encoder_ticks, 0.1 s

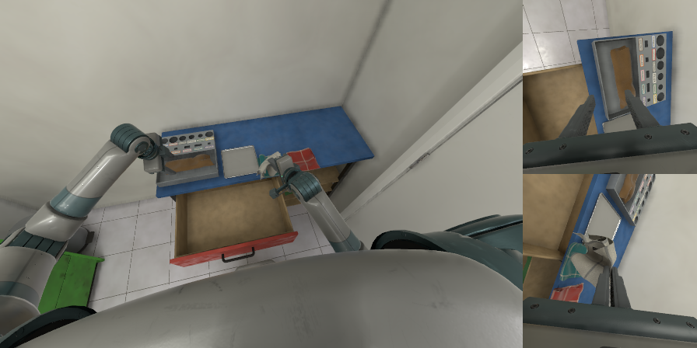R joints -5 15 -21 129 -2 -64 99, 553 -151 977, 81 17 -56, 52 24 82, 4. L joints 37 39 -44 110 40 -92 -44, 623 258 982, 35 -2 -94, 94 0 35, 63. Torso joints 897. Base. Head -12 58. Camera 121 -13 1607, 51 -11 -85, -21 -98 0
1990,2219,1815,3513,2029,1320,3179,4,2468,2495,1543,3302,2504,1000,1552,63,897,0,0,2048,1911,2709

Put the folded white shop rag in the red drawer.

2005,2230,1782,3511,1999,1292,3227,6,2468,2495,1543,3301,2503,1001,1552,63,897,0,0,2048,1911,2709
